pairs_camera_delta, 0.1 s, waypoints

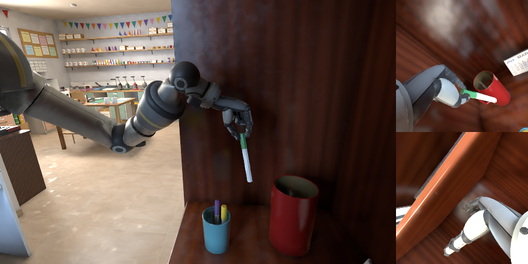R -83 -218 200, 58 -43 69, 75 -5 -66, 81, tips 13 -10 103, 18 89 104, 3 90 105, -11 90 102, -24 88 86. L 113 7 524, 29 90 33, -96 28 7, 3, tips 13 -28 104, 14 -50 105, 6 -38 53, -8 -36 47, -18 -35 43. Camera 497, -4 -95 -31

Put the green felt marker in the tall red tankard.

R: position x=+0 y=+0 z=+0 | L: position x=+50 y=+0 z=-10 rotation rx=-1.2 ry=-0.2 rz=-1.6 grip=-3 thumb thumb_x=+2 thumb_y=-13 thumb_z=-4 index index_x=+2 index_y=+12 index_z=-4 middle middle_x=+0 middle_y=+0 middle_z=+0 ring ring_x=+0 ring_y=+1 ring_z=+1 little little_x=+1 little_y=+1 little_z=+1
